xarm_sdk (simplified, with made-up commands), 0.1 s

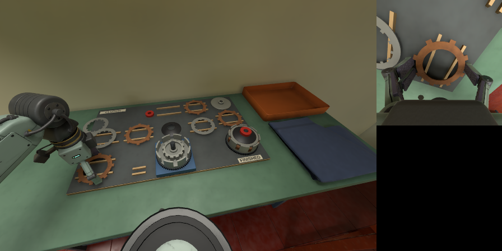R 524 249 874, 0 0 -100, -92 -39 0, 106. Base. Camera 235 -15 1312, 69 -13 -71, -18 -98 0
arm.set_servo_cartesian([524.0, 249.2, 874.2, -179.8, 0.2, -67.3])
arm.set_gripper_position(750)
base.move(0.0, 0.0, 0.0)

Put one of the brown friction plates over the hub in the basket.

arm.set_servo_cartesian([524.0, 249.2, 880.2, -180.1, -0.2, -67.3])
arm.set_gripper_position(709)
base.move(-0.1, 0.0, 0.0)
